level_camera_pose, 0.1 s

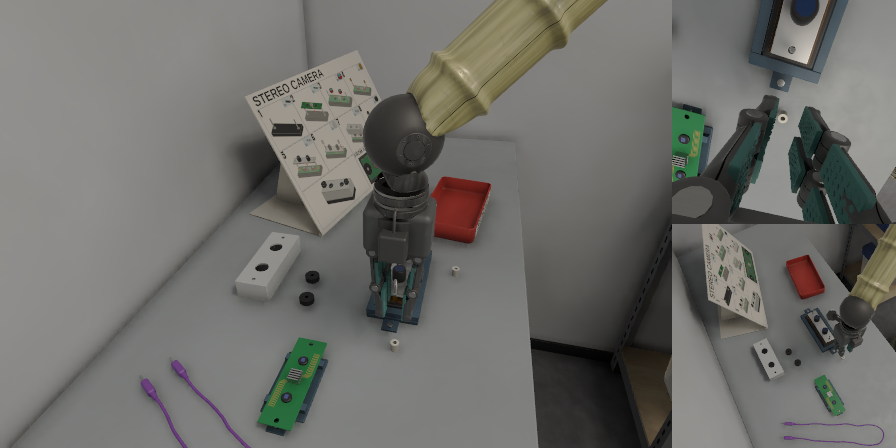R 62 411 453, -1 100 0, 96 1 -29, 22. Camera 498, -3 54 84, 100 5 0
R516603363499600500596501471022

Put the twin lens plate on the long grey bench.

R518598374500600500595500470036
